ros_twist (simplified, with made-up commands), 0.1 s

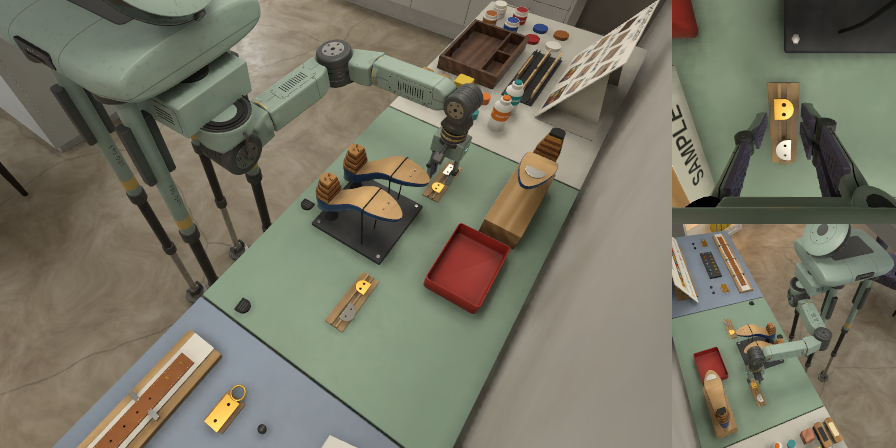R 641 353 865, 0 0 -100, -100 1 0, 42. Base. Camera 856 -452 1732, -34 47 -82, 82 58 0

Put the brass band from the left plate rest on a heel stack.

twist: {linear: {x: 0.000, y: 0.000, z: -0.030}, angular: {x: 0.00, y: 0.00, z: 0.00}}
gripper: {position: 0.042}
cmd_vel: {linear: {x: 0.000, y: 0.000}, angular: {z: 0.00}}
